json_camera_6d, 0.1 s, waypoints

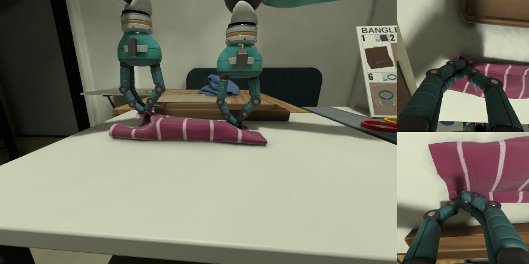R 83 -31 392, 0 95 30, -99 -3 11, 0, tips 0 -6 146, 12 5 147, -12 5 147. L -123 -60 404, 0 95 30, 100 2 -6, 0, tips 0 7 146, 12 -3 147, -12 -4 146. Base. Head -6 18. Camera 119, 0 -95 -31
{"right": {"position": [0.083, -0.031, 0.392], "rotation": [-0.114, 0.297, -0.948, -0.994, -0.032, 0.109], "gripper": 0.000, "thumb": [0.000, -0.006, 0.146], "index": [0.012, 0.005, 0.147], "middle": [-0.012, 0.005, 0.147]}, "left": {"position": [-0.123, -0.060, 0.404], "rotation": [0.058, -0.301, 0.952, 0.998, 0.017, -0.056], "gripper": 0.000, "thumb": [0.000, 0.007, 0.146], "index": [0.012, -0.003, 0.147], "middle": [-0.012, -0.004, 0.146]}, "base": [0.000, 0.000, 0.000], "head": [-0.109, 0.313]}

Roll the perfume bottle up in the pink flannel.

{"right": {"position": [0.084, -0.031, 0.392], "rotation": [-0.115, 0.299, -0.947, -0.993, -0.027, 0.112], "gripper": 0.000, "thumb": [0.000, 0.018, 0.131], "index": [0.012, -0.015, 0.137], "middle": [-0.012, -0.016, 0.137]}, "left": {"position": [-0.124, -0.048, 0.410], "rotation": [0.084, -0.301, 0.950, 0.996, 0.025, -0.080], "gripper": 0.001, "thumb": [0.000, -0.018, 0.131], "index": [0.012, 0.016, 0.137], "middle": [-0.012, 0.014, 0.137]}, "base": [0.000, 0.000, 0.000], "head": [-0.109, 0.313]}
